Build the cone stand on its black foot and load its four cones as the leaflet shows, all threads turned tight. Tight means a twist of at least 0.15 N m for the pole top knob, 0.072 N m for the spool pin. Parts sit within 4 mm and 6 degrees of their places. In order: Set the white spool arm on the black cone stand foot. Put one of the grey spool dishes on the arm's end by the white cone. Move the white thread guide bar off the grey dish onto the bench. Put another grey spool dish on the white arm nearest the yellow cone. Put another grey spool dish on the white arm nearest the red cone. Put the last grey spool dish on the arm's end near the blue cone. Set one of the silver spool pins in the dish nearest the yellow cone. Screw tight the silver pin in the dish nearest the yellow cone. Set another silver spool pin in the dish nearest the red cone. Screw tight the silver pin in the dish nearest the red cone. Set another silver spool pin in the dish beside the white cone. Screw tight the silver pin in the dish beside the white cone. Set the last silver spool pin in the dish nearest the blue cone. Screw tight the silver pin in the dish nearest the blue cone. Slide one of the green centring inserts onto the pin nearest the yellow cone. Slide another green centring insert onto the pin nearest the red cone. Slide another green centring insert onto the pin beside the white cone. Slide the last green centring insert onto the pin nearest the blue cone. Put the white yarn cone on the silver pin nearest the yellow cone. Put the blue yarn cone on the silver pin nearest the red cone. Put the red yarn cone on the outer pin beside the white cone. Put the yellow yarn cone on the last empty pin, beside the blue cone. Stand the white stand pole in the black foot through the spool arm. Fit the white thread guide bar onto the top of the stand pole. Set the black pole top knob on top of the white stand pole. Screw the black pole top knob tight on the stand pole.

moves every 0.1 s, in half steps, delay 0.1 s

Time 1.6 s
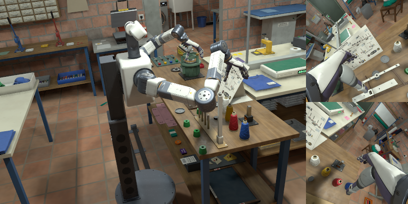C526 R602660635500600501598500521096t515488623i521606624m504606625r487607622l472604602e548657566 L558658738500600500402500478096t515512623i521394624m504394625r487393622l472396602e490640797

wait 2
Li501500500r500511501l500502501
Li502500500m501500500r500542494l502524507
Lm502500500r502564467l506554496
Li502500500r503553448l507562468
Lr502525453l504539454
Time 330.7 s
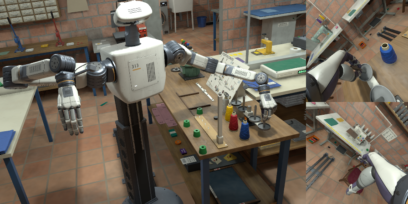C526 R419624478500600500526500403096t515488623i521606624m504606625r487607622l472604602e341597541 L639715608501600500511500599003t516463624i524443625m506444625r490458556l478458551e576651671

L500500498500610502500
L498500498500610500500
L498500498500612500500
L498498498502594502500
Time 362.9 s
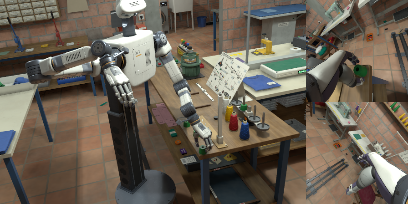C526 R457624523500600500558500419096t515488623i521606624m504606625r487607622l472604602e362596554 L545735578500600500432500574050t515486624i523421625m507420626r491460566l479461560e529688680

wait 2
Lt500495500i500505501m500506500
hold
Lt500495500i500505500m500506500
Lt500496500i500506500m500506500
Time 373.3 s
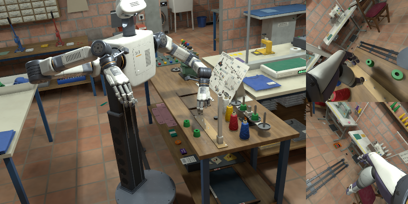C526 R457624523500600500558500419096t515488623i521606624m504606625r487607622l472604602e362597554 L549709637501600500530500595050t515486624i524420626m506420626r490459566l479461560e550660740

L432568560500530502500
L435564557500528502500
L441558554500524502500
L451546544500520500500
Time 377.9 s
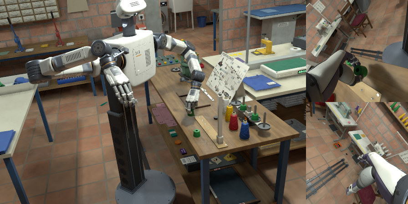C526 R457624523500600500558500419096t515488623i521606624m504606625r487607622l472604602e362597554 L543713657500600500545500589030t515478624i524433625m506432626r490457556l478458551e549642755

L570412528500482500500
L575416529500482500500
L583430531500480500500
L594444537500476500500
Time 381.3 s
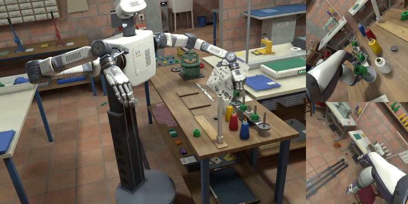C526 R457624523500600500558500419096t515488623i521606624m504606625r487607622l472604602e362597554 L620709688502600500478501598030t514478624i524433625m507432626r490457556l478458551e552636754

L500562500
L500550500
L500536500t502485497
L502520500
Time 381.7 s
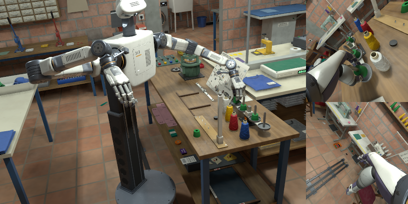C526 R457624523500600500558500419096t515488623i521606624m504606625r487607622l472604602e362597554 L620720688502600500478501598030t514478624i524433625m507432626r490457556l478458551e552643751

hold
hold
L502500500
hold
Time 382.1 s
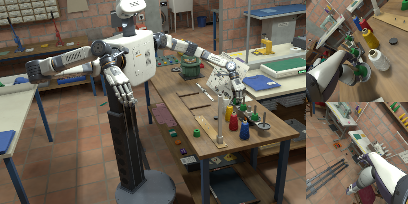C526 R457624523500600500558500419096t515488623i521606624m504606625r487607622l472604602e362597554 L621722688503600500478501598030t514478624i524433625m507432626r490457556l478458551e552644750

hold
hold
L500500500t502487498m499506498
L500498500t501495499i499503499m500503499
Lt500501500i500499500m500499500
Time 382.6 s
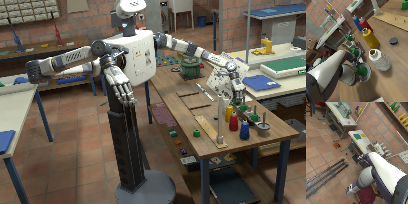C526 R457624523500600500558500419096t515488623i521606624m504606625r487607622l472604602e362597554 L621722688503600500478501598030t515478624i524433625m506432626r490457556l478458551e552644750

L500494500t500503500i500497500m501497500
L500476500t500504500i500495500m500495500
L500454500t500509500i500488500m500488500r500500503l500501501
L500430502t500506500i500490500m500490500r500501504l501502505
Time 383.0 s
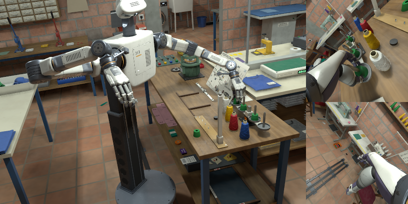C526 R457624523500600500558500419096t515488623i521606624m504606625r487607622l472604602e362597554 L621718688503600500478501598041t515483624i524427625m507426626r490457557l478459551e552641752

L496416499t500503500m500494500l500501504
L483416487r500502506l500501503
L464432470r500500504l500500502
L439460448500500502500
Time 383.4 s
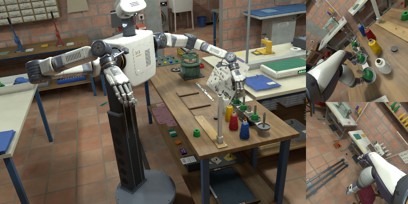C526 R457624523500600500558500419096t515488623i521606624m504606625r487607622l472604602e362597554 L618703686503600500478501598051t514486624i524420625m507420626r490459563l478460556e552630757

L424482433r500500502l500500502
L413500425r500501502
L413502425r500501502l500500502
L411502425498500502500
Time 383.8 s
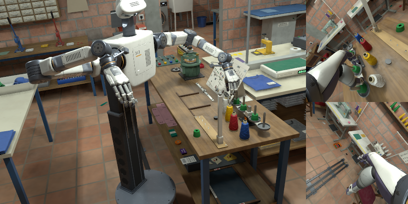C526 R457624523500600500558500419096t515488623i521606624m504606625r487607622l472604602e362597554 L602701672502600500478500598051t514486624i524420625m507420626r490459565l478460558e552626758

L413500425
L413500425l501500501
L413498425
L413500425e505556473
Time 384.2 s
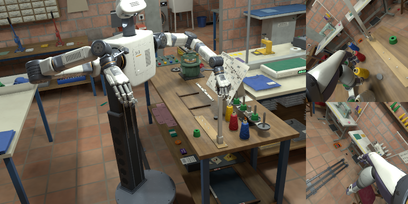C526 R457624523500600500558500419096t515488623i521606624m504606625r487607622l472604602e362597554 L585700657502600500478501598051t514486624i524420625m507420626r490460566l479460559e552632756

L412504423500500502500
L415512426l500501500
L415524426
L420542432
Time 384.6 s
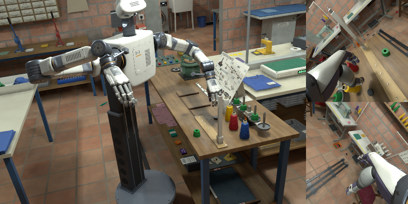C526 R457624523500600500558500419096t515488623i521606624m504606625r487607622l472604602e362597554 L568703643501600500478500598051t514486624i524420625m507420626r490460566l479461559e552647748

L425556435
L430568440
L432572443
L435572445
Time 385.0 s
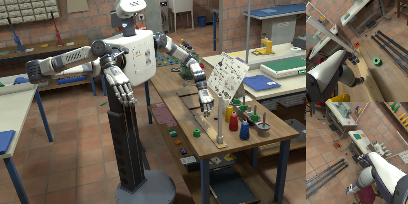C526 R457624523500600500558500419096t515488623i521606624m504606625r487607622l472604602e362597554 L554715630501600500478500598051t514486624i524420625m507420626r490460566l479461559e547665737

L442566450
L454552460500500502500
L466538472
L483520485
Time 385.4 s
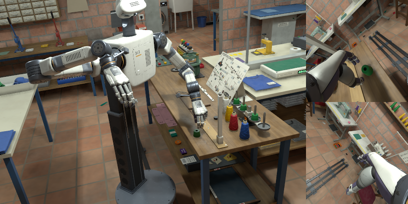C526 R457624523500600500558500419096t515488623i521606624m504606625r487607622l472604602e362597554 L544725622500600500478500598051t514486624i524420625m507420626r490460566l479461559e540676728

hold
L500500500
hold
hold
L500518502
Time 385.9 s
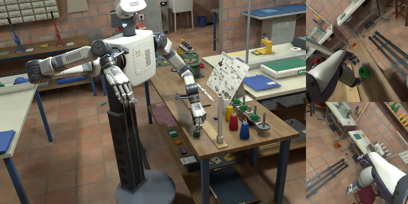C526 R457624523500600500558500419096t515488623i521606624m504606625r487607622l472604602e362597554 L543726621500600500478500598051t514486624i524420625m507420626r490460566l479461559e539677728

L500536502500500498500
L498548502
L498542500
L500526500
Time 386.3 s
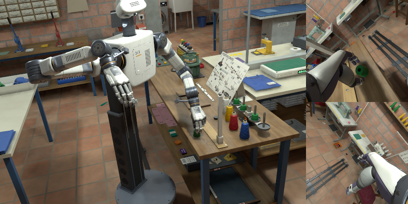C526 R457624523500600500558500419096t515488623i521606624m504606625r487607622l472604602e362597554 L543734622500600500478500598051t514486624i524420625m507420626r490460566l479461559e537678728

hold
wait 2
Lt501495500i500505500m500506499
hold
Lt500495500i500505500m500506500
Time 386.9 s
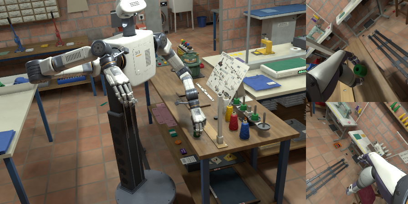C526 R457624523500600500558500419096t515488623i521606624m504606625r487607622l472604602e362597554 L543735622501600500478500598046t515484625i524423625m507423625r490460566l479461559e537678728

Lt500496500i500505500m500505500
Lt500496500i500505500m500505500
Lt500496500i500505500m500505500
Lt500495500i500505500m500505500
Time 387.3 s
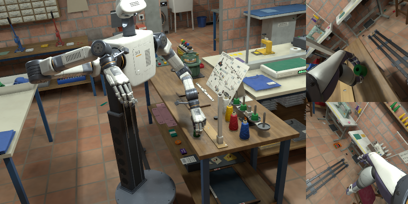C526 R457624523500600500558500419096t515488623i521606624m504606625r487607622l472604602e362597554 L543735622501600500478500598035t515479625i524429625m507429625r490460566l479461559e537678728

Lt500500499i500505500m499500500
Li499503500
Lt500493499m500503499
Lt501486498i499503499m500506498r500500497l501499498
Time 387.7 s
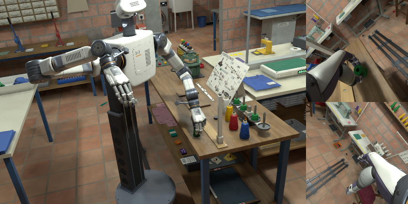C526 R457624523500600500558500419096t515488623i521606624m504606625r487607622l472604602e362597554 L543735622501600500478500598034t515480624i524432626m506430625r490460566l479461559e537678728

Lt501489499i500502499m500505499
L500492500t501492499i500503499m500504499r500500497l501500497
L500478500t501491499i499504499m500505499r500500497l500500498
L500464498t501490498i499505499m500506498r500500497l500500498
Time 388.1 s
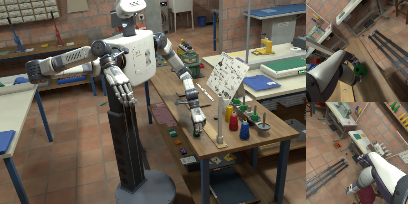C526 R457624523500600500558500419096t515488623i521606624m504606625r487607622l472604602e362597554 L543734622501600500478500598031t515478624i524431625m506431625r490460563l479461557e537678728

L500460498r500500497l500500498
L500470500t500489498r500500497l500499498
L500484500l500499498
Li499506499r500499497l500499498
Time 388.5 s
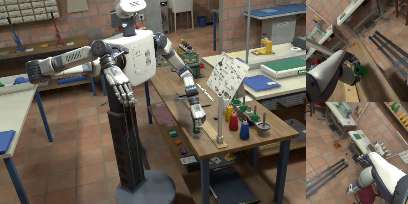C526 R457624523500600500558500419096t515488623i521606624m504606625r487607622l472604602e362597554 L543728622501600500478500598031t515477624i524431625m506431625r490460560l479460554e538677728

Lm500506498l500499498
Lt501488498l500499498
L504498499t501487497m500507498r499499499
L514482497500496500500l500499499
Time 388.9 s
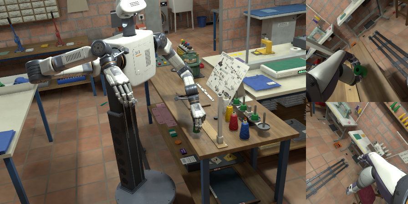C526 R457624523500600500558500419096t515488623i521606624m504606625r487607622l472604602e362597554 L543728622501600500478500598031t515477625i524432626m506431625r490459557l478459552e539677728

L530462496500492500500r499499499
L548440493500488500500r500499499
L562426492500486500500
L569416489500484500500t501486497i500507498
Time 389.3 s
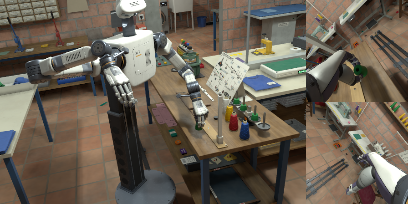C526 R457624523500600500558500419096t515488623i521606624m504606625r487607622l472604602e362597554 L550719621501600500473500596030t515477624i524432626m507431625r490458556l478458551e543675726

L573412490500482500500m499508497r500499500
L575410488500482500500
L579414489500482500500
L587428488500480500500
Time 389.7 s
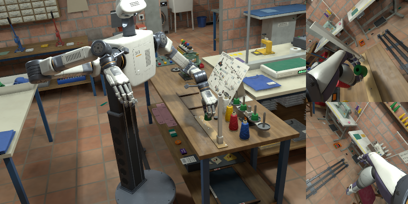C526 R457624523500600500558500419096t515488623i521606624m504606625r487607622l472604602e362597554 L564702619500600500462500592030t515477624i525432625m506432625r490457556l478458551e551671722

L599444485500476500500
L609466484500474498500
L613484485500474498500
L617494486502472498500
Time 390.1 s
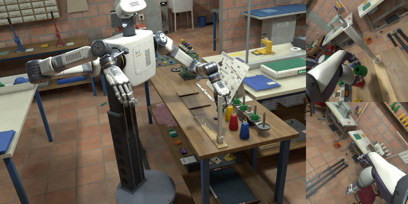C526 R457624523500600500558500419096t515488623i521606624m504606625r487607622l472604602e362597554 L580693616500600500449500586030t515477624i525432625m506432625r490457556l478458551e556668716

L615498485502472498500
L617500482500472498500
L617502482500472498500
L617500484500472498500
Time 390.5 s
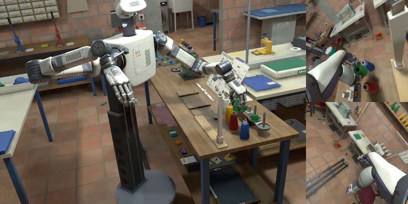C526 R457624523500600500558500419096t515488623i521606624m504606625r487607622l472604602e362597554 L606692613501600501433500574030t515477624i525432625m506432625r490457556l478458551e561665704

L615500485500474498500
L611500485500474498500
L601500485500476498500
L581500489500480498500
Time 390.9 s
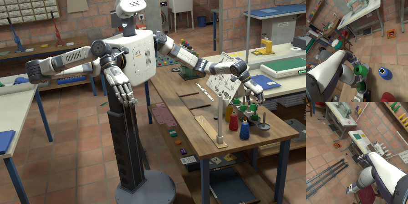C526 R457624523500600500558500419096t515488623i521606624m504606625r487607622l472604602e362597554 L628692610501600501421500561030t515477624i525432625m506432625r490457556l478458551e566660692

L559500491500486498500
L532500496502492498500
L512500498
hold
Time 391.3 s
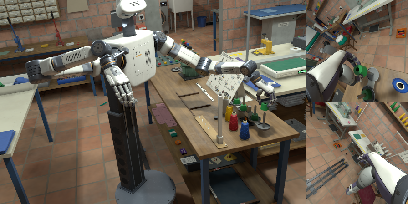C526 R457624523500600500558500419096t515488623i521606624m504606625r487607622l472604602e362597554 L638692609501600501416500554030t515477624i525432625m506432625r490457556l478458551e567657686

L500500500500500498500
hold
hold
hold
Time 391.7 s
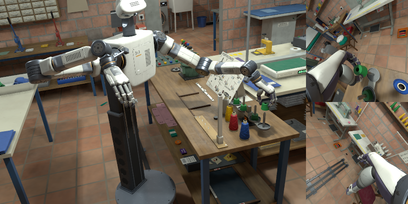C526 R457624523500600500558500419096t515488623i521606624m504606625r487607622l472604602e362597554 L639692608502600501416501554030t515477624i525432625m506432625r490457556l478458551e567657686

L500514498
L501528496498500502500
L499538496
L502538498
L500546500
